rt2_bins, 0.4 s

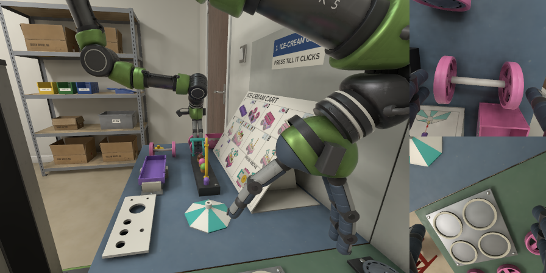R 553 -342 119, -17 5 -98, 93 -33 -18, 126, tips 0 -75 146, 12 74 147, -12 74 147. L 500 260 63, 0 0 -100, 1 100 0, 120, tips 0 69 146, 12 -68 147, -12 -68 147. Base. Camera 399 -541 313, 17 94 -29, 99 -17 1

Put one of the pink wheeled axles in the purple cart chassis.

0 128 128 128 128 128 128 0 128 128 128 128 128 128 128 128 128 128 128 115 128 128 128 11 128 128 128 128 128 128 128 128 128 128 128 128
